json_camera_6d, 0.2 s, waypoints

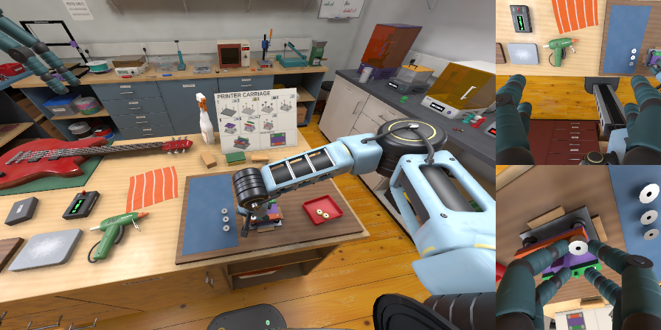R 22 153 547, 8 47 88, -96 -19 19, 18, tips 19 -17 131, 19 17 131, -19 15 131, -19 -16 131. L -372 -131 268, 0 71 71, 98 -12 12, 112, tips 19 66 131, 19 -66 131, -19 -66 131, -19 66 131. Base. Head -10 45. Camera 1449, 0 -70 -71
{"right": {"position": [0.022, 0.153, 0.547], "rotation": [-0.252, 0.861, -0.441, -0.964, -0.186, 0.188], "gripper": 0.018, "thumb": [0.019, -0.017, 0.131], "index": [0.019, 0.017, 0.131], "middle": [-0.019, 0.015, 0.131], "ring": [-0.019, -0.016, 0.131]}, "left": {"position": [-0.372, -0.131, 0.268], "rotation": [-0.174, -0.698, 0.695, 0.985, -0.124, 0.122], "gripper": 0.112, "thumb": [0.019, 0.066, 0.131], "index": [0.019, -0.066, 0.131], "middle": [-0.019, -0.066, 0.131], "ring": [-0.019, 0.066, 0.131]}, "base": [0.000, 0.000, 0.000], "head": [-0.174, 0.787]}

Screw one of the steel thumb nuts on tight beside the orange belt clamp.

{"right": {"position": [0.023, 0.154, 0.546], "rotation": [-0.356, 0.835, -0.419, -0.928, -0.265, 0.261], "gripper": 0.002, "thumb": [0.019, -0.011, 0.129], "index": [0.019, 0.009, 0.128], "middle": [-0.019, 0.007, 0.128], "ring": [-0.019, -0.009, 0.128]}, "left": {"position": [-0.372, -0.131, 0.268], "rotation": [-0.174, -0.699, 0.694, 0.985, -0.123, 0.122], "gripper": 0.112, "thumb": [0.019, 0.066, 0.131], "index": [0.019, -0.066, 0.131], "middle": [-0.019, -0.066, 0.131], "ring": [-0.019, 0.066, 0.131]}, "base": [0.000, 0.000, 0.000], "head": [-0.174, 0.787]}
